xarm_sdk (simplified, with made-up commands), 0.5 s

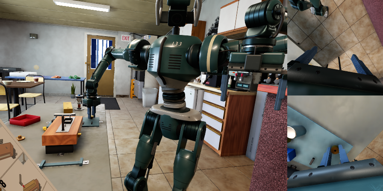R 184 -474 26, 0 0 -100, -99 -12 0, 23. L 327 392 302, 0 0 -100, 0 100 0, 110. Base. Camera 843 443 373, -78 -60 -17, -61 79 7
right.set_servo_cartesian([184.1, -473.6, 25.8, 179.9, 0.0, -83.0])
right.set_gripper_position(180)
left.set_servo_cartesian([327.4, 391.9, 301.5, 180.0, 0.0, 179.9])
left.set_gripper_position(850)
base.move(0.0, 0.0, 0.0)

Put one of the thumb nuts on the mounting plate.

right.set_servo_cartesian([196.0, -465.3, 81.3, 180.0, -0.1, -80.5])
right.set_gripper_position(4)
base.move(-0.1, 0.1, 0.0)
